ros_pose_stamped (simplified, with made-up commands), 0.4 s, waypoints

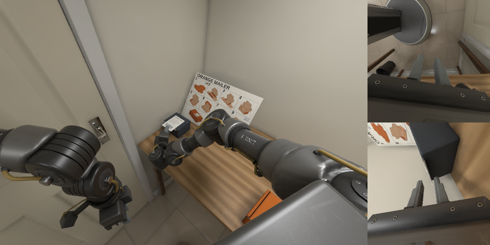R 688 -190 83, 86 -48 -15, -8 18 -98, 24. L 323 67 183, -9 -7 -99, 100 1 -9, 25. Base. Head -25 44. Camera 125 -34 694, 66 -30 -69, -42 -91 0
right_pose: {position: {x: 0.6877, y: -0.1899, z: 0.0827}, orientation: {x: -0.346, y: 0.676, z: -0.540, w: 0.363}}
right_gripper: {position: 0.0238}
left_pose: {position: {x: 0.3230, y: 0.0668, z: 0.1833}, orientation: {x: -0.703, y: -0.709, z: 0.057, w: 0.007}}
left_gripper: {position: 0.0246}
base: {forward: 0.0000, left: 0.0000, turn_left: 0.000}
head: {pan: -0.429, tilt: 0.764}

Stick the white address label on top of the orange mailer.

right_pose: {position: {x: 0.6982, y: -0.1962, z: 0.0792}, orientation: {x: -0.351, y: 0.676, z: -0.537, w: 0.362}}
left_pose: {position: {x: 0.3229, y: 0.0670, z: 0.1836}, orientation: {x: -0.704, y: -0.708, z: 0.056, w: 0.006}}
base: {forward: -0.0001, left: 0.0000, turn_left: 0.001}
